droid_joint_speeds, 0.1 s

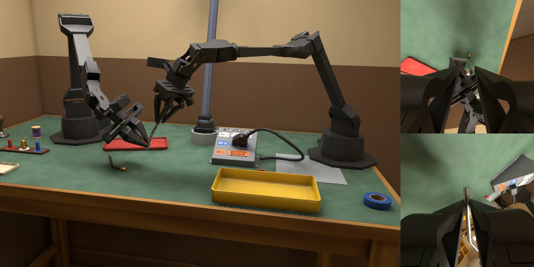R joints 39 7 129 81 38 -76, 294 -119 77, -1 78 -63, -76 40 50, 7. L joints 57 33 58 18 65 -56, 338 -61 164, -1 -50 -87, 95 -28 15, 22. Camera 1218 225 384, -94 -19 -27, -20 98 2

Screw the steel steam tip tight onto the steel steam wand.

[0.00, 0.00, 0.00, 0.00, 0.00, 0.00, 1.00, 0.00, 0.00, 0.00, -0.05, -0.01, 2.27, 0.66]
